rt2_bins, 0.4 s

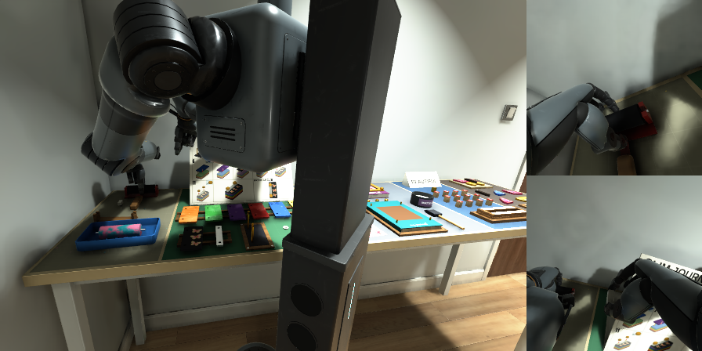R 540 -127 202, 20 20 -96, 54 -84 -6, 10, tips 17 28 123, 25 65 124, 6 45 63, -14 43 56. L 697 -45 28, -4 -3 -100, -90 44 2, 28, tips 17 -15 124, 26 -76 125, 6 -44 70, -13 -41 62. Base. Camera -236 431 389, 54 -79 -29, -82 -58 4

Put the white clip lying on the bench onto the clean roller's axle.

0 128 128 128 128 128 128 255 128 128 128 128 128 128 128 128 128 128 128 128 128 129 145 128 128 128 178 128 128 128 128 128 128 128 129 130 128 128 129 128 128 128
